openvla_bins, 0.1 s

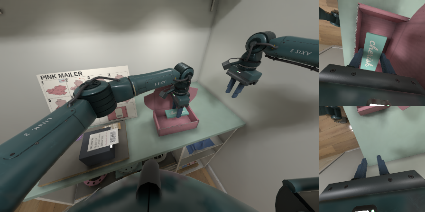R 341 -62 502, 0 73 68, -26 -66 71, 30. L 87 27 544, -1 73 68, -25 -66 71, 49. Base. Camera 496, 0 -73 -68

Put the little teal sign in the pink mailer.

128 128 128 128 128 128 69 128 131 131 128 128 128 108 128 128 128
